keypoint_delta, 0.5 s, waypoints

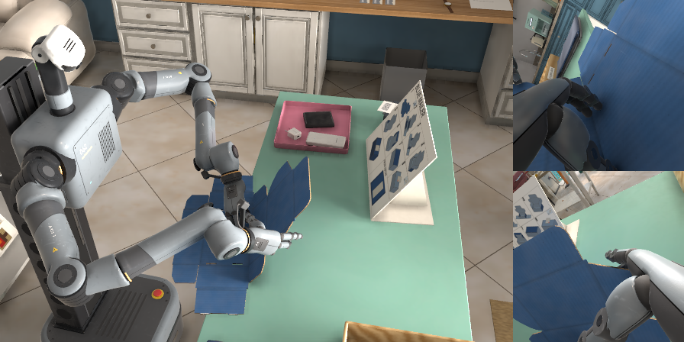R 13 1036 1020, 1 44 90, 89 41 -20, 96, tips 17 -11 122, 32 134 106, 6 104 125, -13 40 67. L -60 1186 1174, 39 92 -9, 7 7 99, 78, tips 11 1 123, 28 -93 125, 6 -95 125, -13 -40 66. Base. Camera 1985, -1 64 77, 100 2 0

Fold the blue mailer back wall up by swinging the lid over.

R561553466514445512477501510t500500500i500503497m500499500r500500500 L501513502495502507495503498t512501501i500498500m500500500r500500500 B500500500
